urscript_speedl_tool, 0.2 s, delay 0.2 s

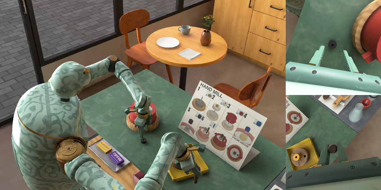R 226 1044 869, 55 83 4, 9 -1 -100, 21. L 5 1199 1264, 2 100 1, 44 -2 90, 50. Base. Camera 2034, 0 60 80, 100 0 0

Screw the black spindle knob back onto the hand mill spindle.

speedl(in_tool([0.000, 0.000, 0.000, 0.00, 0.00, 0.00]), a=5) # right
rq_move(255) # right
speedl(in_tool([-0.001, -0.002, 0.013, -0.01, 0.03, -0.02]), a=5) # left
rq_move(138) # left
set_base([0.000, 0.000, 0.00])
